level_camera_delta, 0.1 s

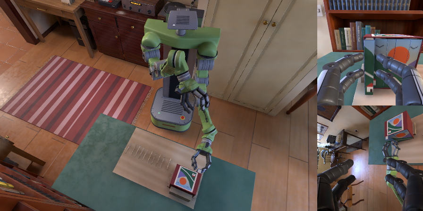R 178 766 465, 41 63 -66, -68 69 23, 64, tips 18 -40 147, 18 40 147, -18 40 147, -18 -40 147. L 219 1088 259, -38 -1 -93, -93 1 38, 24, tips 18 19 146, 18 -20 146, -18 -20 146, -18 20 145. Base. Camera 1199, -1 85 53, 100 1 0

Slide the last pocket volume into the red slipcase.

R500500501500500500501t500500500i500501500m500501500r500500500 L489507512500500500501t500501500i500500500m500499500r500500501 B500500500
